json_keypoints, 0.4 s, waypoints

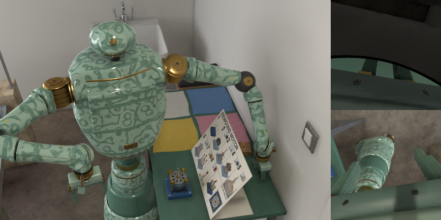R 354 -208 275, 0 1 -100, 1 -100 -1, 98. L 309 581 20, 2 11 -99, 98 -20 0, 25. Base. Camera 1215 -180 1335, -74 23 -63, 32 95 -2
{"right": {"points": [354.5, -209.0, 394.7, 353.4, -149.3, 275.2, 354.8, -266.8, 274.3]}, "left": {"points": [305.8, 568.3, 139.3, 330.5, 576.5, 20.1, 286.6, 585.6, 20.0]}, "base": [0.0, 0.0, 0.000]}

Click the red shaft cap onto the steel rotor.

{"right": {"points": [354.5, -209.2, 394.7, 353.4, -149.4, 275.1, 354.8, -267.0, 274.2]}, "left": {"points": [305.5, 568.8, 137.8, 327.4, 577.9, 18.5, 289.4, 585.8, 18.5]}, "base": [-0.1, 0.0, 0.000]}
